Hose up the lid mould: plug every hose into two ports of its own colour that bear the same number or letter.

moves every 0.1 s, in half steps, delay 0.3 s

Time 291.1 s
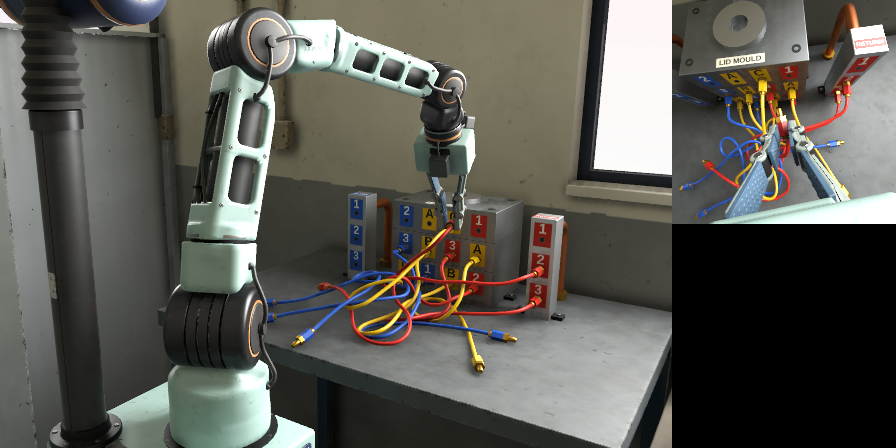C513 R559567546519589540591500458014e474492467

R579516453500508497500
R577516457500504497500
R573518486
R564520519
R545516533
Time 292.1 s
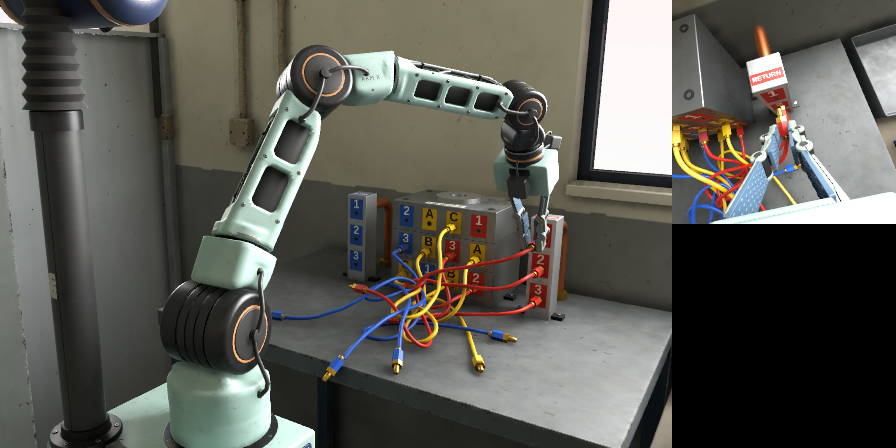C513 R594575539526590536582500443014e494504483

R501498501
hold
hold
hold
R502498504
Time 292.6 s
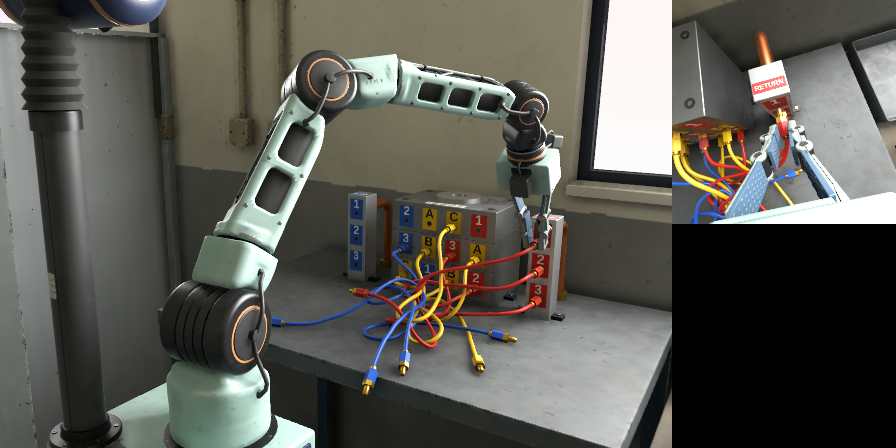C513 R596575541526589536582499443014e495506484

R505498507
R506498511
R508500512
R511500515e509512514
R511500515e511514515
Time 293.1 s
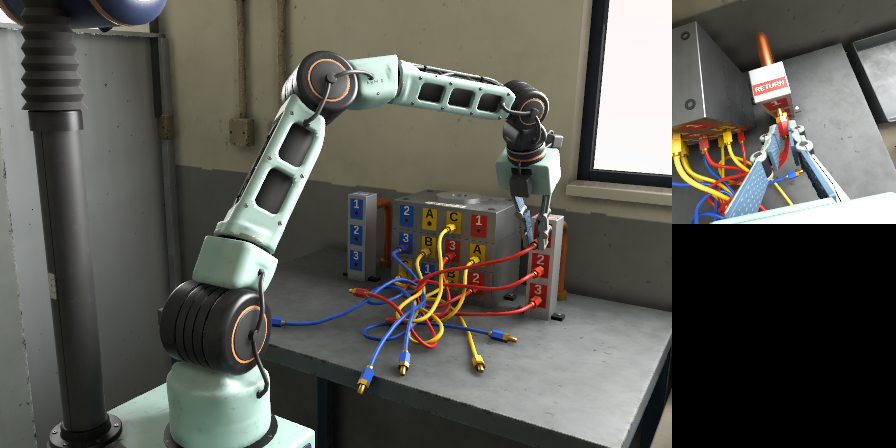C513 R596575542526589536582499443014e496506485

R511500515
hold
hold
hold
R512502516
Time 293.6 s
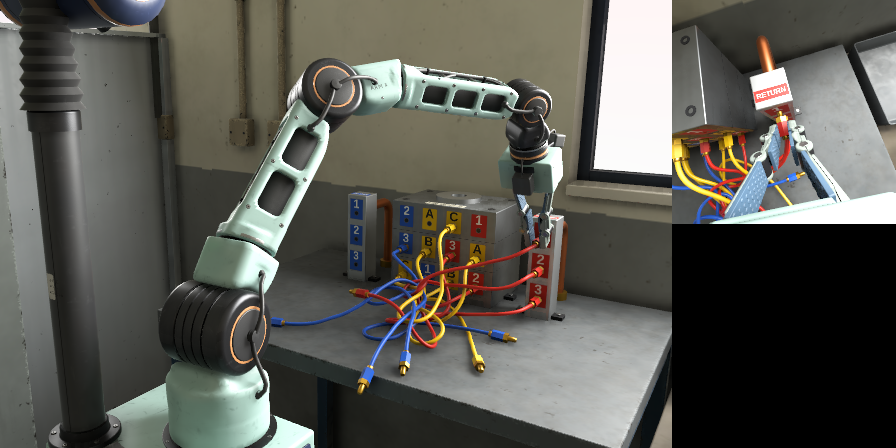C513 R597575544525590536582500443014e498509487

R517502526
R521502533
R527502538
R529502543
R527504541
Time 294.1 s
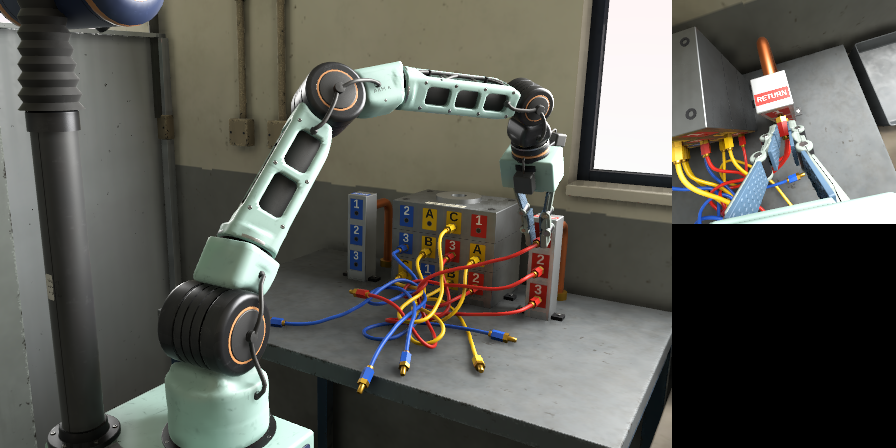C513 R598575544524591535582500443014e499510488

R527502541
R527502538
R518502528
R511502515
R506502508
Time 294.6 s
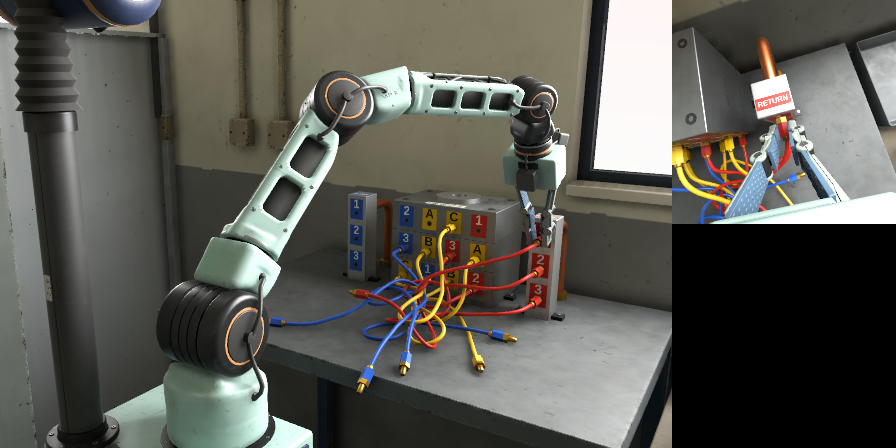C513 R599575546522592533582500443015e503513490

R503502506
R503502506
R503500506
hold
hold
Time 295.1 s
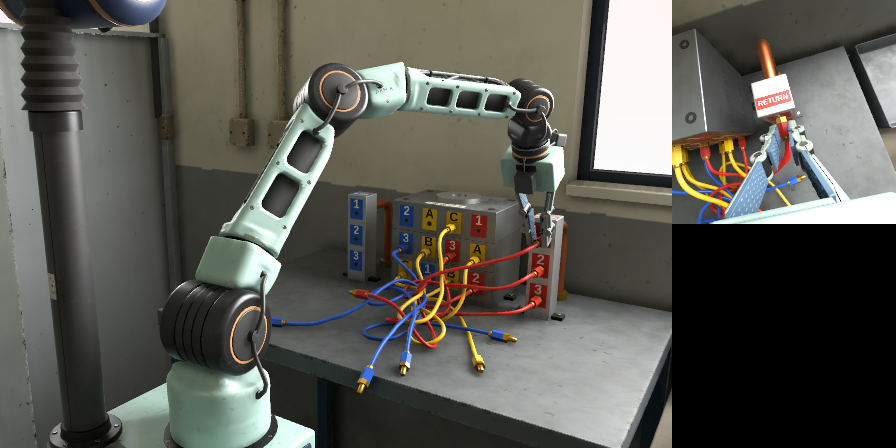C513 R599575545525590535582499443014e500510488

R500500500499500499500
hold
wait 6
R500500500500500500515
R501500501501498499500
R503500503504496498500
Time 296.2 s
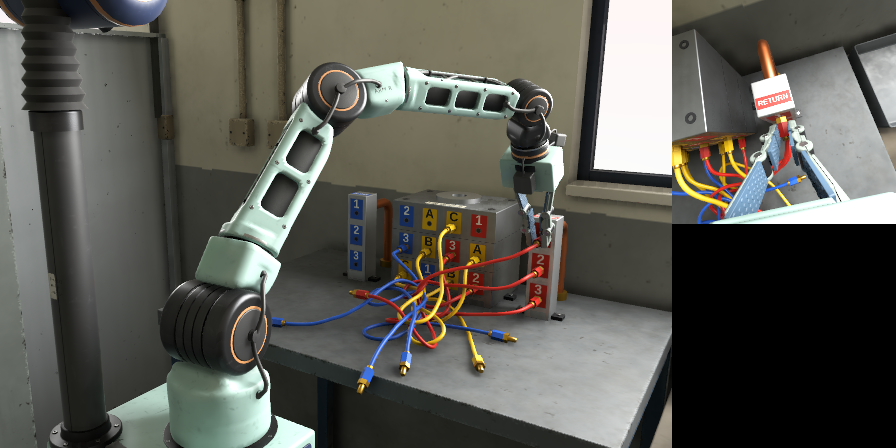C513 R599575545525590535582499443014e499510488

R500502506504498498500
R497498500501498499500
R488484489500494500500
R482470478500490500500
R475464471500482500500
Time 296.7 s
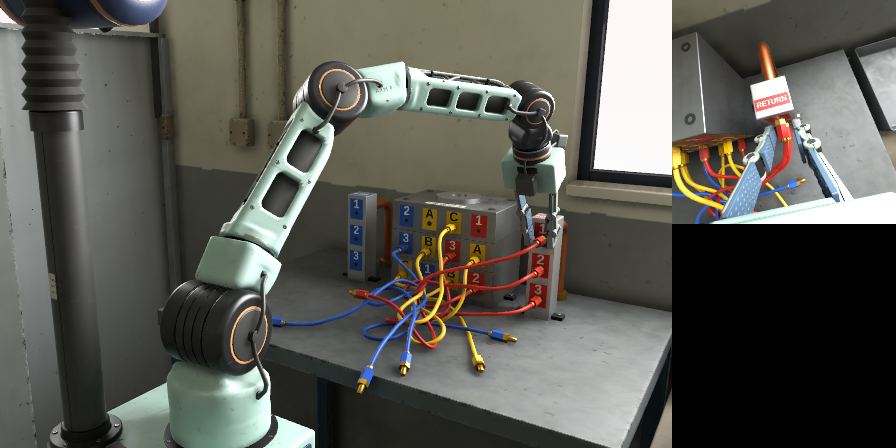C513 R599575546526589537582499443030e499509487

R471464473500476500504
R469468477500472500500
R467472483500468500500
R467476483501464501500
R468478484501462501500
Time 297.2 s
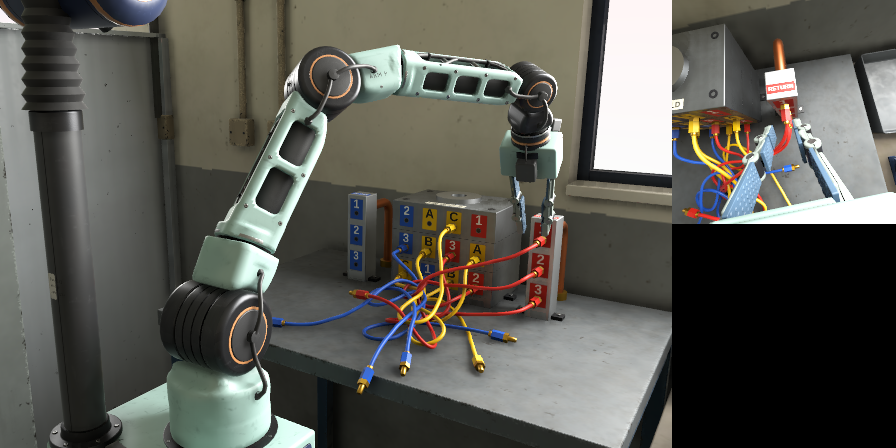C513 R593567540521589541590499457034e496504481

R468480484500462500500
R465480484500462500500
R467480483500462500500
R467484483499464501500
R465486484500462503500
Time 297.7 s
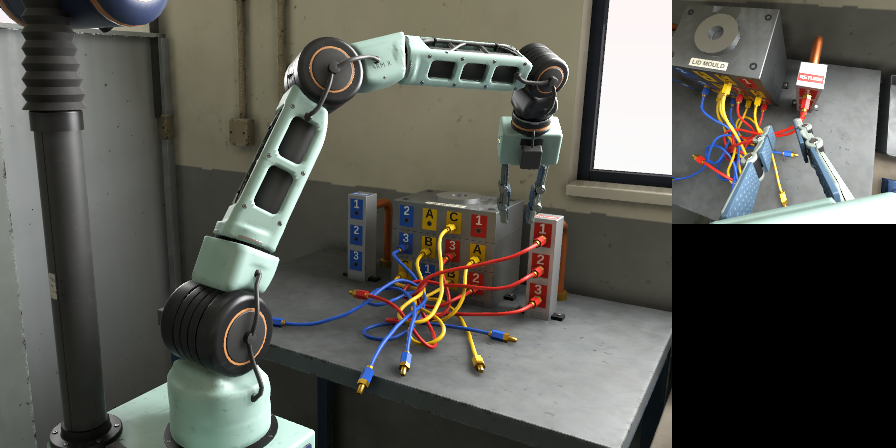C513 R584561535506589546599499490034e497501474

R467486483501462501500
R467488480501462501500
R467488480500464500500
R467490483499462501500
R467492480499462501500
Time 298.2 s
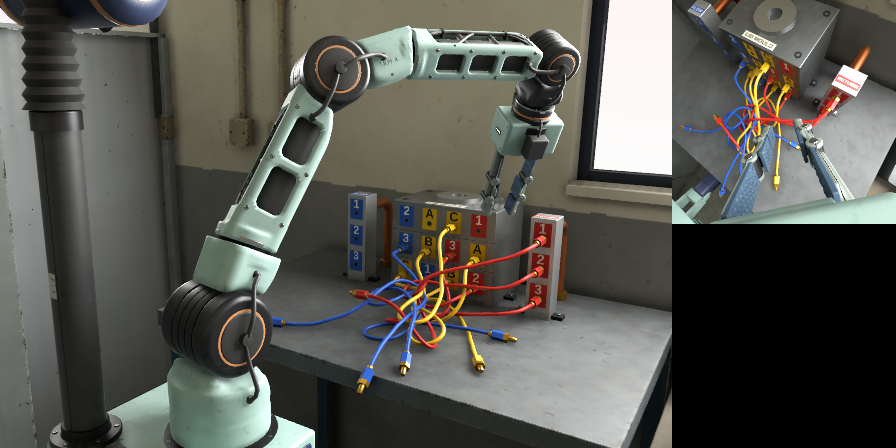C513 R575556530489588545597499525034e499501471

R468494482501462501500
R467494480501464501500e504504504
R468500479499464501500
R467502480499462501500
R468502479501462501500
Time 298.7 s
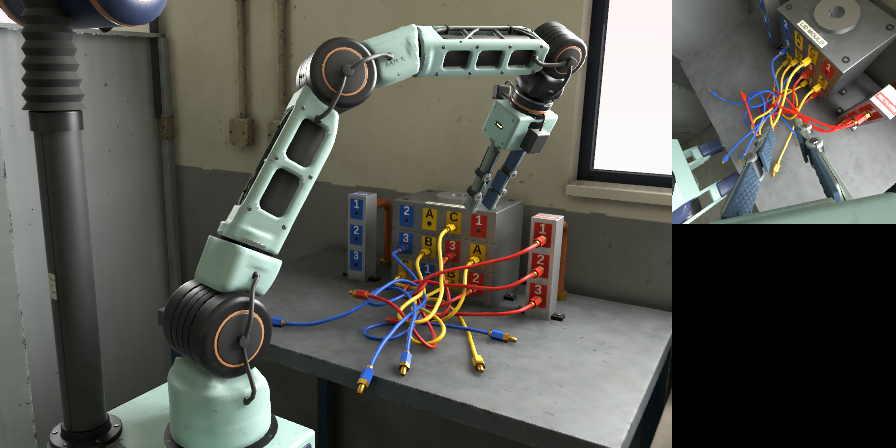C513 R566553525473588539582499558034e501501469

R468504479501462501500
R468508479500462500500
R468510479499462501500
R467512480499462501500
R468516479500462500500
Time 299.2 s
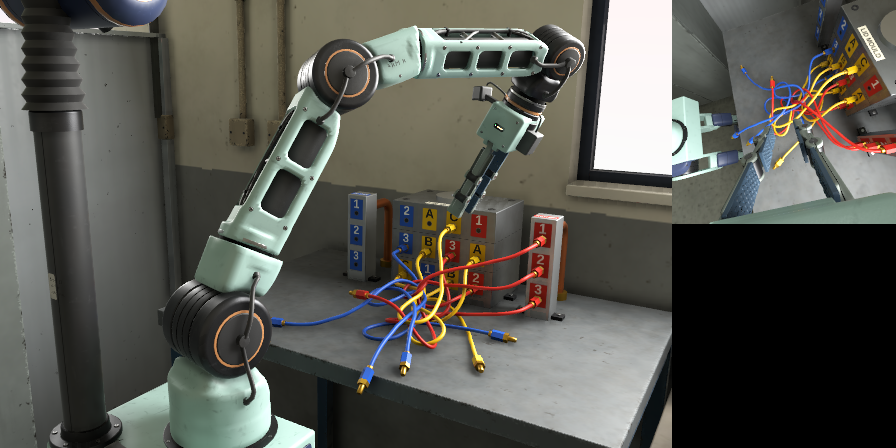C513 R557554519461588527556500583034e502502470

R466518477500462500500
R468520476499464501500
R468524479499464501500
R468526479500462500500
R466528477500462500500
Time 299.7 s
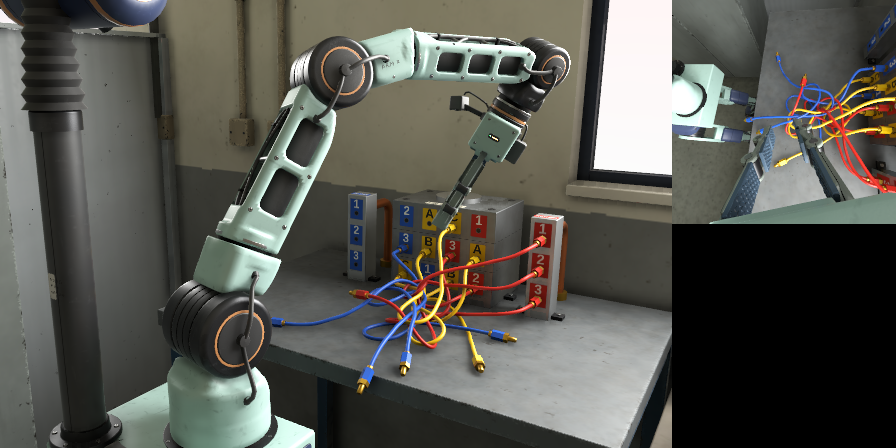C513 R548558513454588512524500597034e500501469

R466530477499462501500
R469532477499464501500
R466534477500462500500
R465536476500462500500
R466538477500464500500
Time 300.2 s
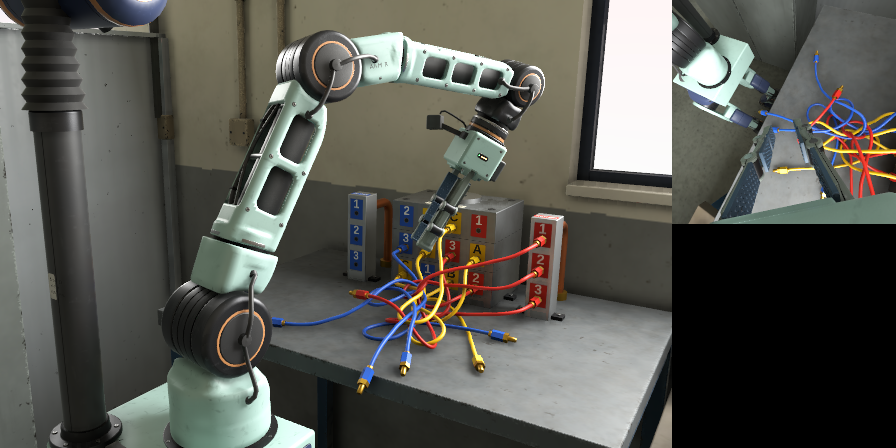C513 R539566507452587494488500599034e496499468

R471538479499466501500
R469536480499466501500e495492479
R471536481500468500500e510492460
R475536480500468500500e519494452
R472538480500468500500e522498455
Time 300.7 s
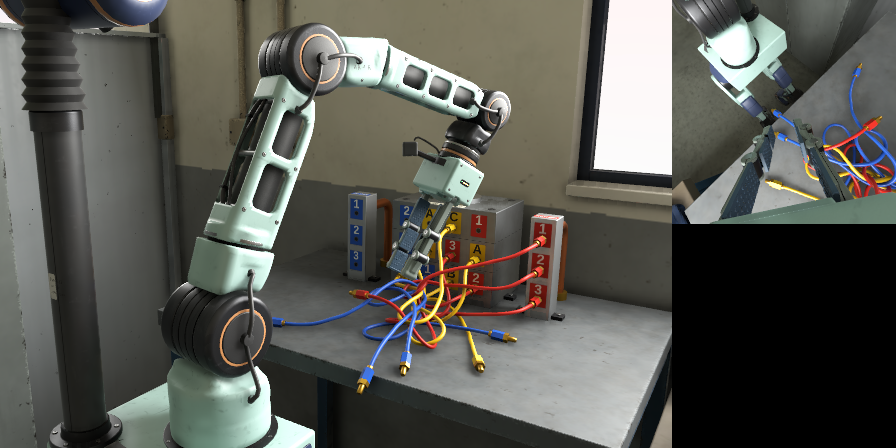C513 R530576501456587478455500589034e490496467

R471540481500466500500e524500457
R470540483500468500500e524502462
R471538484500470500500e521504468
R475532485501474501500e516504477
R480526487501480501500e513504482
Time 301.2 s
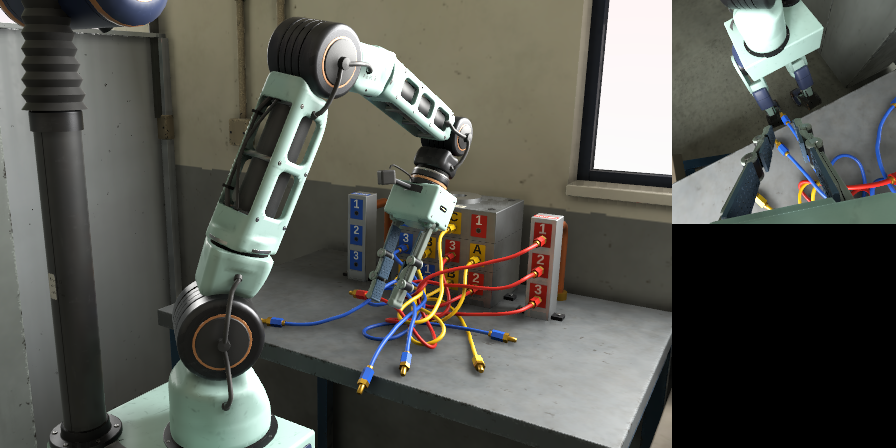C513 R522587495464587465430500571034e495495455

R486518492500486500500e509502490
R494508497
hold
hold
R499510499506498497500e494496483
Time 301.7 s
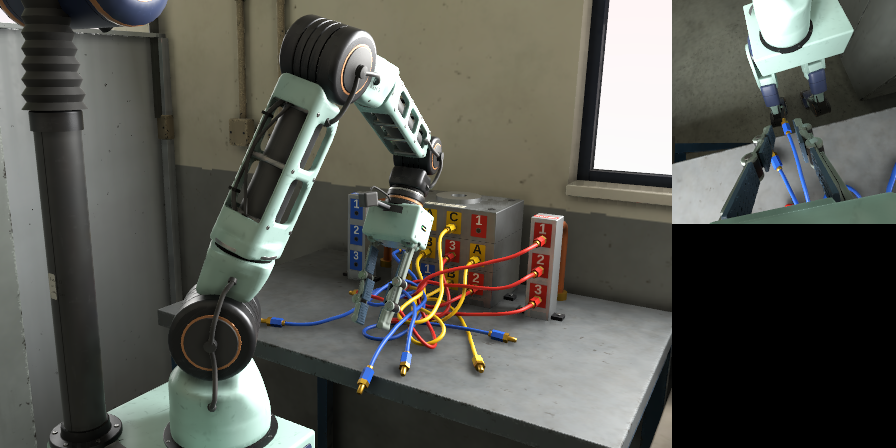C513 R516594492472587459417500556034e499496449

R497518494512496492500e486492468
R497520492517496491500e480490460
R497522492518496489500e477490457
R495528493521496486500e475490450
R495534490525494485500e473492440
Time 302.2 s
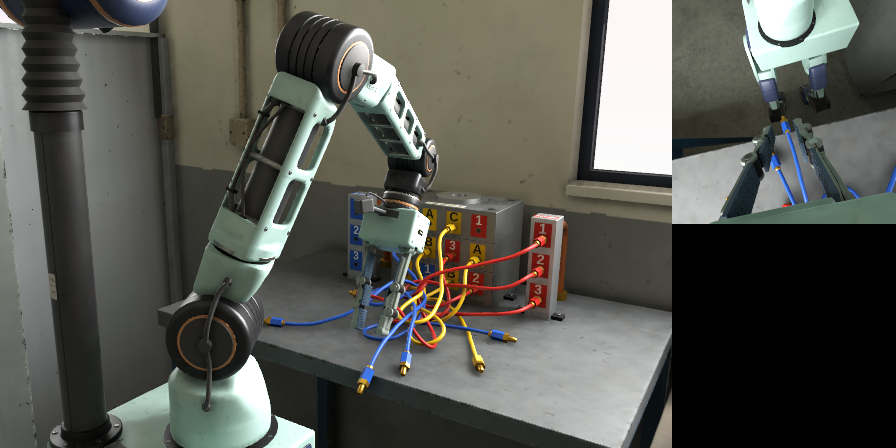C513 R516597491476590464416499555034e498495446

R497538489526494483500e472496433
R497538489528494485500e483504424
R495532490528494485500e499514409
R495524490526494486500e511526402
R498524496517496491500e521526433
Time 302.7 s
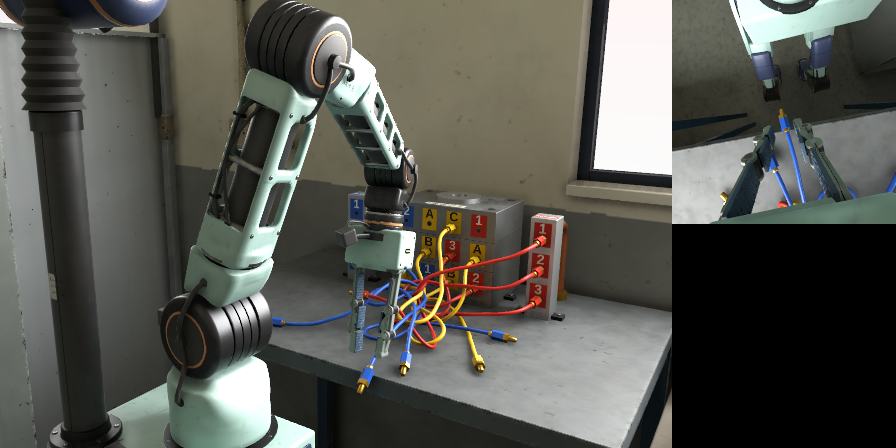C513 R515605489490598484414499550034e491493432

R501530499e530518476
R501522501500500500500e523508499
hold
R499500499
R500500500500500500466
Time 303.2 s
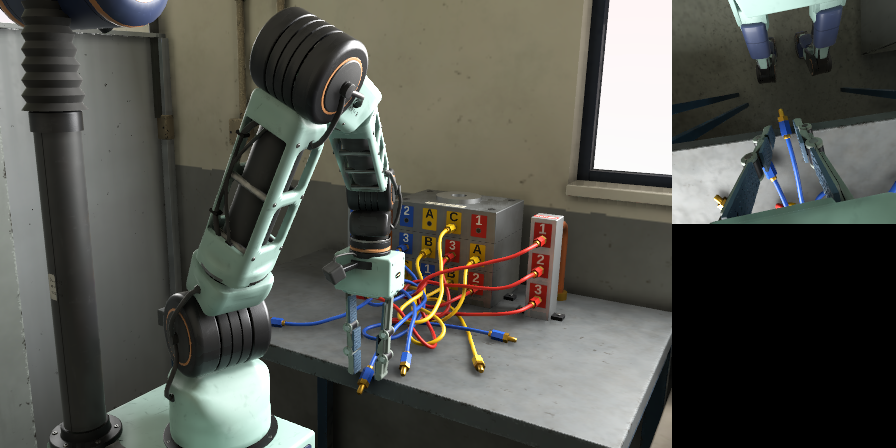C513 R514613487499600499412499547034e495498414

R500500500
hold
hold
hold
hold
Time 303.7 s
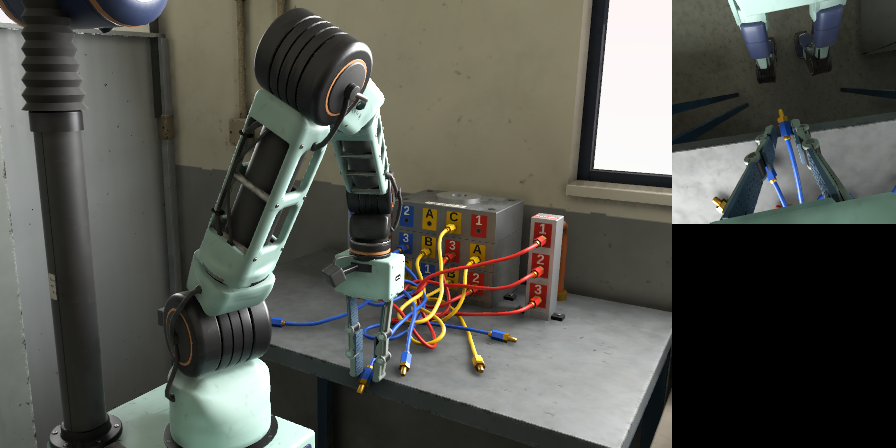C513 R514613487499600500412499547021e496498414

hold
hold
hold
hold
R499496504496502502500e510500509
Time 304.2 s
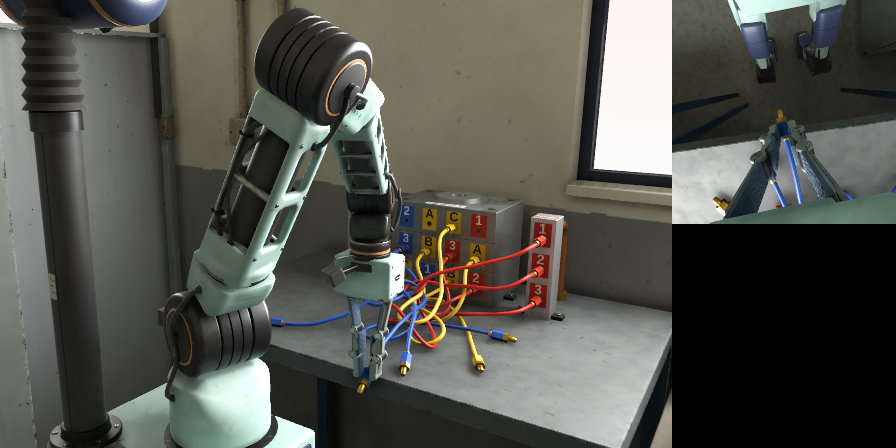C513 R514613487499600500412499547015e496498414

R498490511490504505500e522500526
R497480521482506511500e537502548
R494472530475508515500e552508564
R492468536474510517500e564518572
R490470534474512517500e560520574
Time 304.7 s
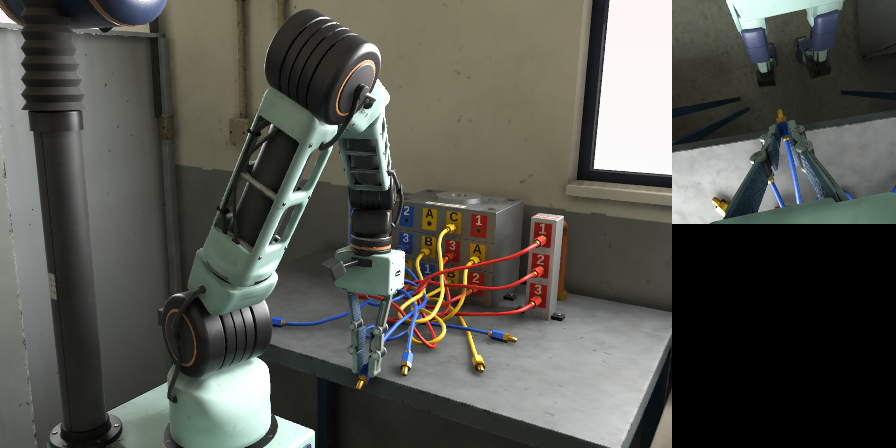C513 R514612489496600494413499549014e498498417

R489470536472514518500
R486470539475516518500
R485470543478518518500
R482470546479520516500
R478474550484524515500
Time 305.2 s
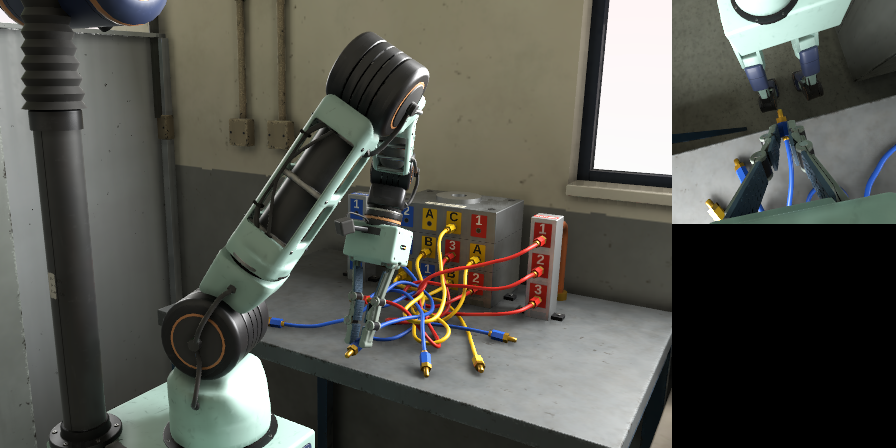C513 R511603498477593471419499559014e513503436

R474476555488528513500
R473476554492530509500e500508538
R471478555496532504500e490498529
R470480556500534503500
R473482554501534501500
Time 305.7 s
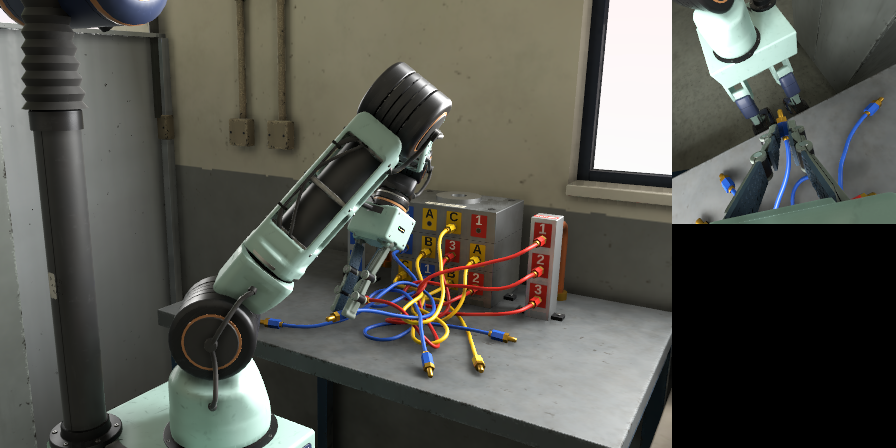C513 R505596511457583464434499576014e523511452

R474484549501534499500
R472486548503534497500
R475486548504534496500
R478486545503534494500
R479488543501534496500
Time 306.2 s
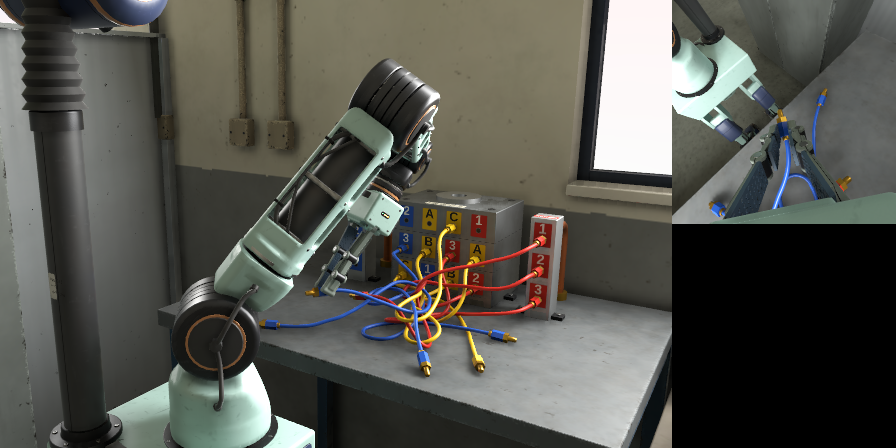C513 R498591526447582478462500592014e520510457

R481488542501532496500
R485486540501532496500
R486486539501534496500
R489488536503534497500
R489486536501534499500
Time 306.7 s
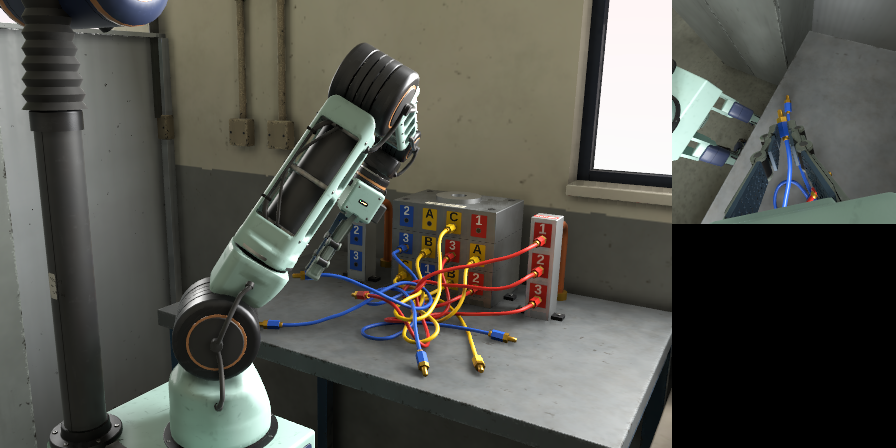C513 R492587538447585496493500600014e513505457

R493486534500534500500
R494486536499534499500
R497486533501534499500
R498486531501534499500
R501486528500534500500
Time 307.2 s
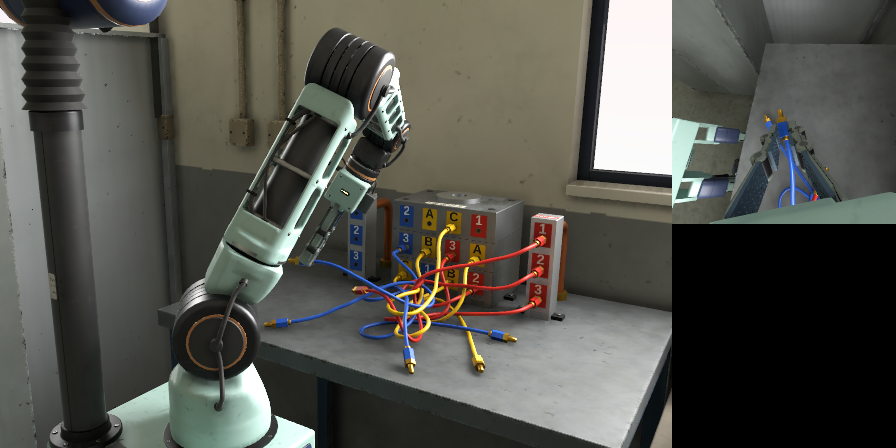C513 R490584548450586513525500597014e506500456

R504488528500534500500
R505488527501534501500
R505486527501534501500
R510488525501534501500
R511488526501534501500
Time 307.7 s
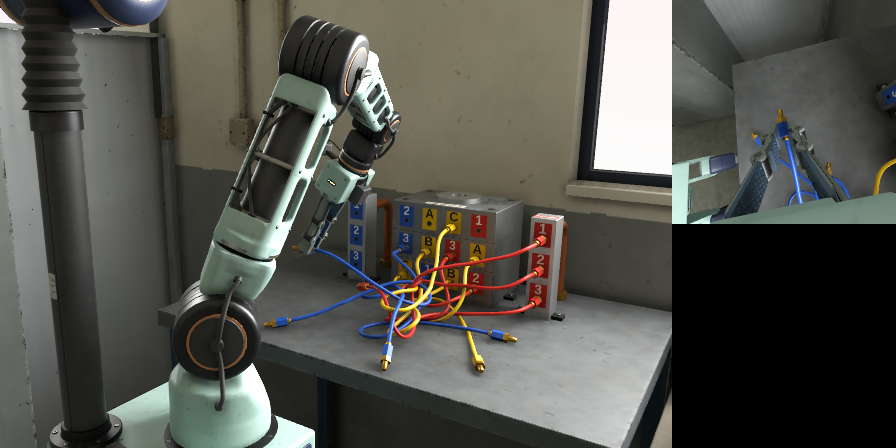C513 R490580556457586528555500583014e498496455

R512488525501532501500
R514488523503534500500
R514490523503534500500
R515490522501534501500
R518492522501534501500
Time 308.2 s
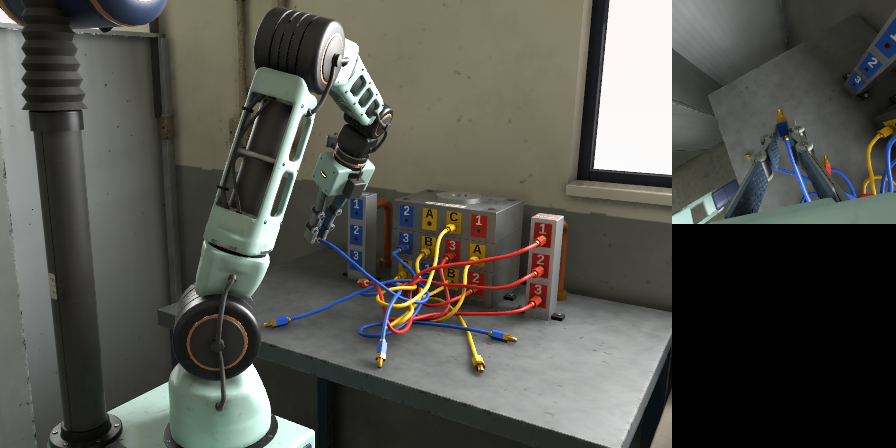C513 R493577563467585541578500562014e490493453

R518490522501534499500
R518490522501534499500
R522490520500534500500
R523492516500534500500
R525492517500534500500
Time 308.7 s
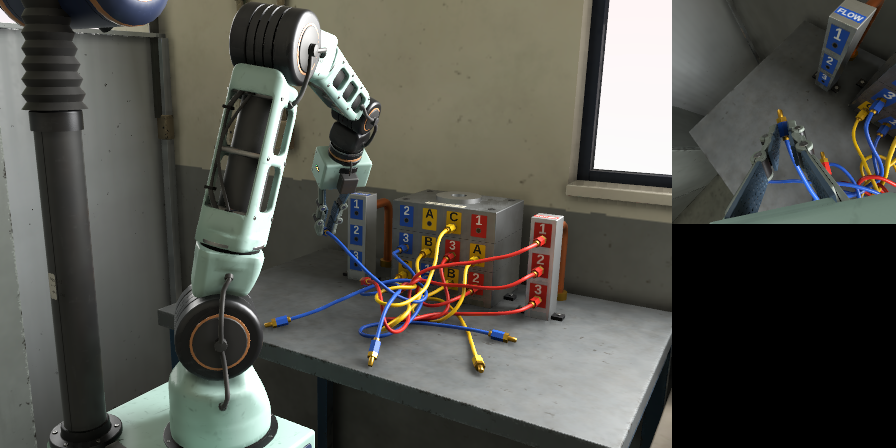C513 R498574569482584551594500534014e483491453

R526492513500534500500
R529494510500534500500
R530494506500536500500
R533494503500536500500
R537496498500534500500
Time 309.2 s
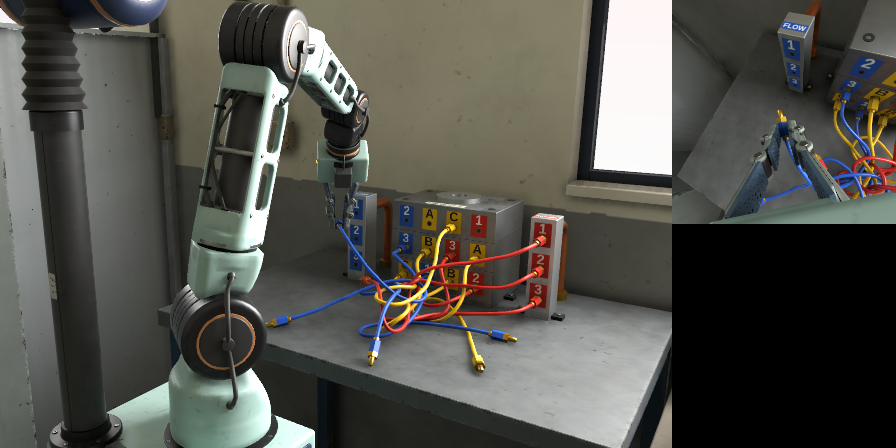C513 R504572573498584554600501502014e480490454

R537498496500534500500
R539498493500534500500
R542498490500536500500
R546500491500536500500
R549504497499534499500
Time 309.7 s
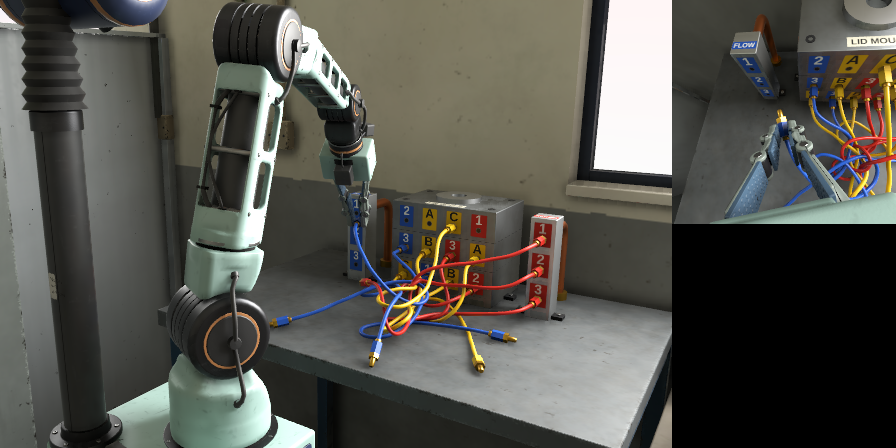C513 R514572573515585551595501470014e478490456

R555508520499526499500
R557512544500516500500
R543514548
R526508534
R509500517
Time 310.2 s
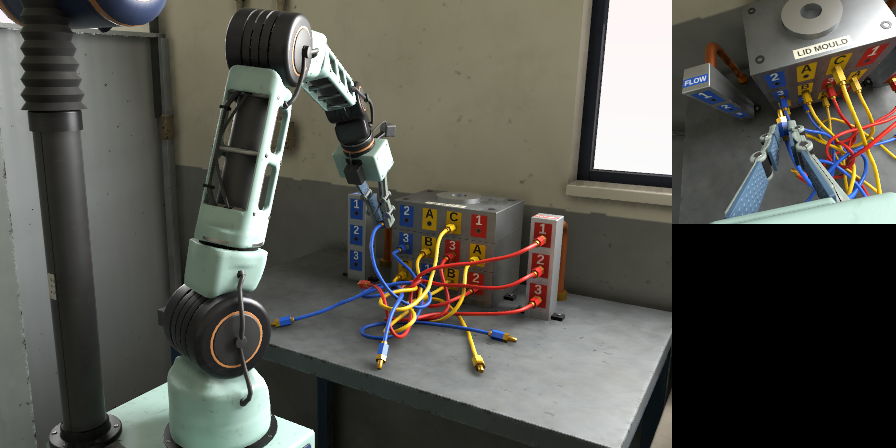C513 R527573575529585544583500445014e481492460

hold
hold
hold
hold
hold
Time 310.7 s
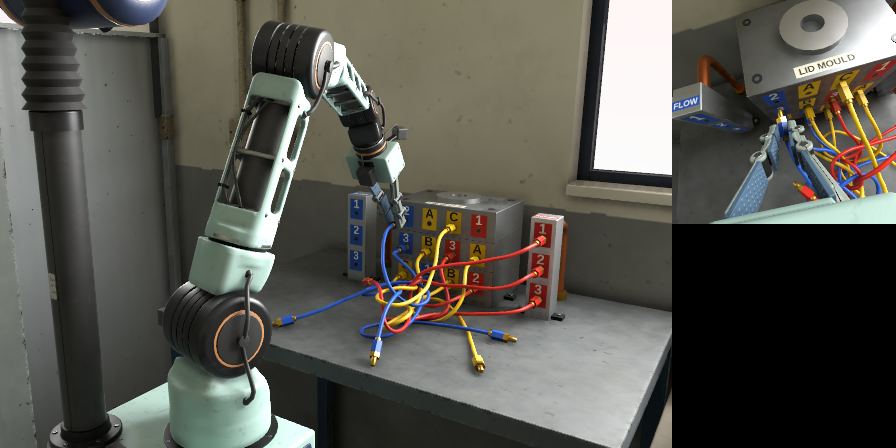C513 R532574581529585544583501444014e487495468

hold
hold
R505500507
R508500512
R506500511
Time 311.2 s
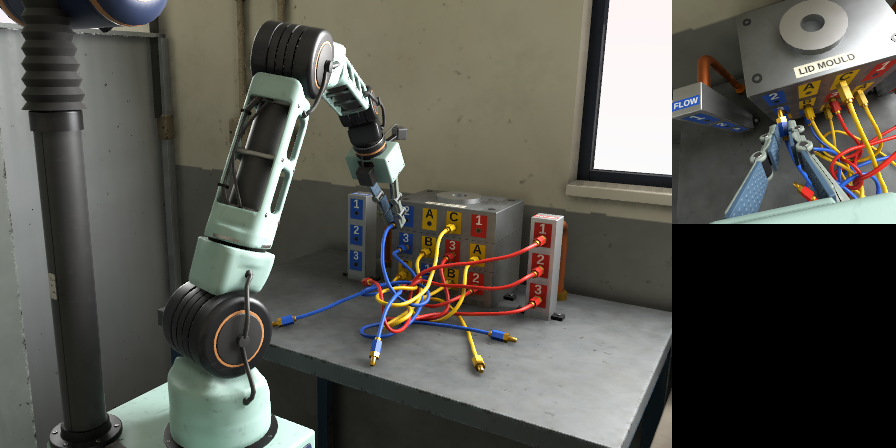C513 R532574581529585544583501444014e487495467

hold
R500498500501500499500
hold
hold
hold
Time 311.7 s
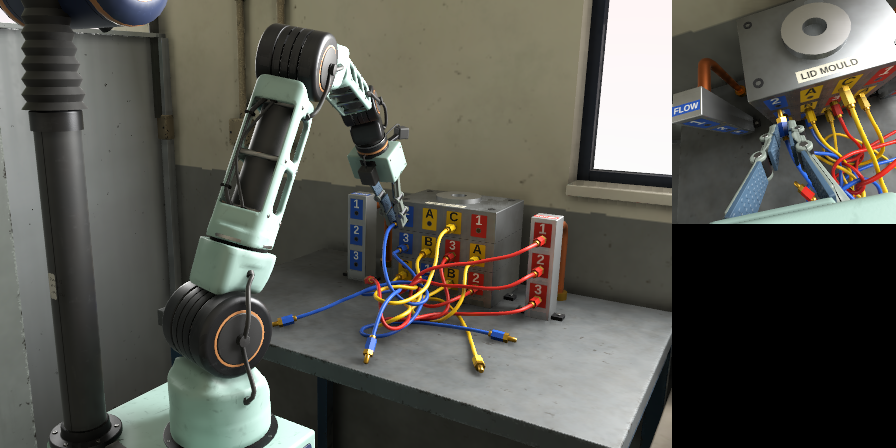C513 R533574583529585544583501444014e489496469

hold
hold
hold
hold
R502500504
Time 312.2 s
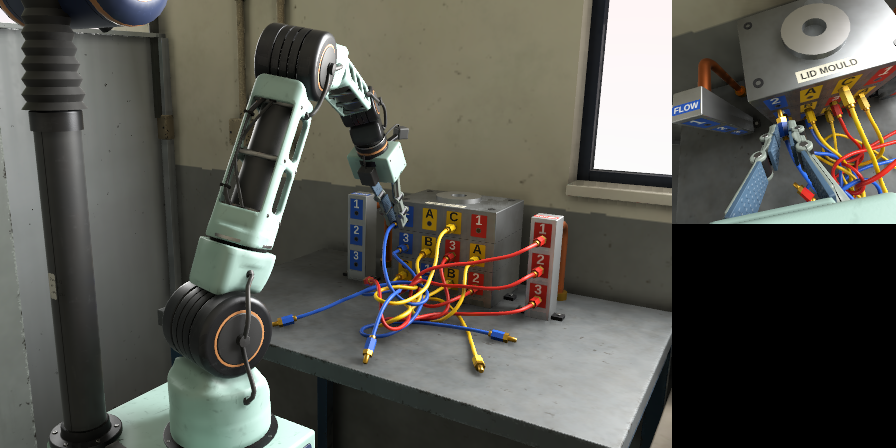C513 R533574583530585544583500444014e488496469

R503500506
R505500510
R508500512
R511500515
R511500515
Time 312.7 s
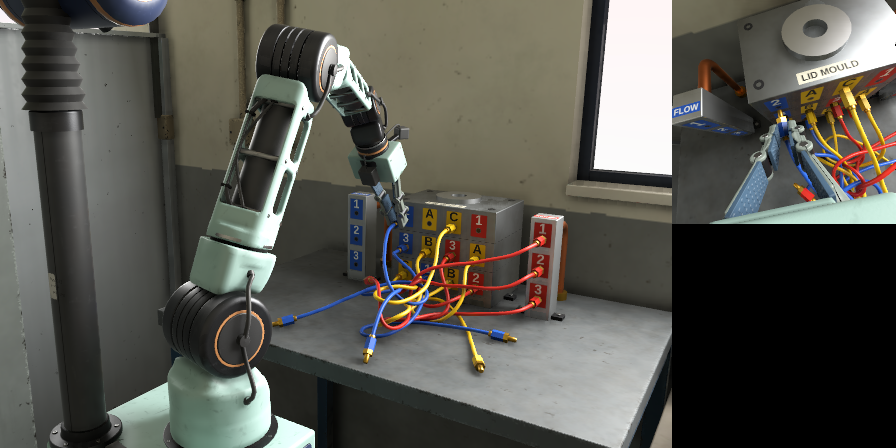C513 R534574583530585544583500444014e489496469

hold
R506500508
hold
hold
hold
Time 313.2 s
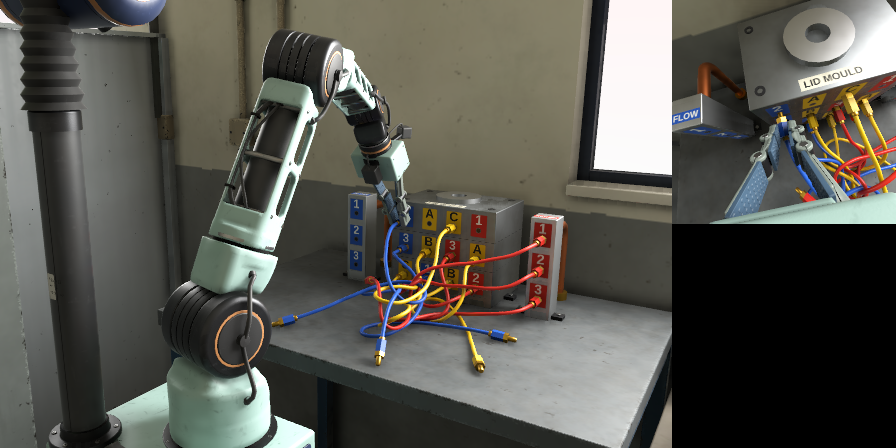C513 R535574586529585543583500444014e491498472

hold
hold
hold
hold
R511500515
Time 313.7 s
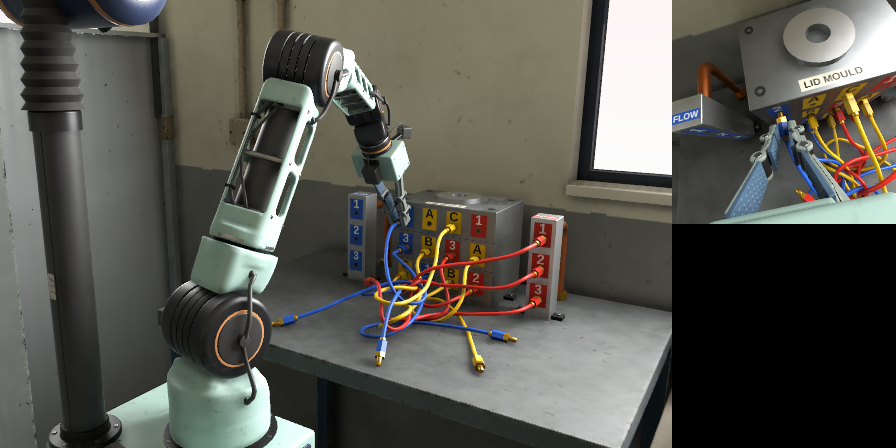C513 R535574586529585543583500444014e491498472

R517500523
R521500530
R524500533
R526502537
R529502540
R524500536
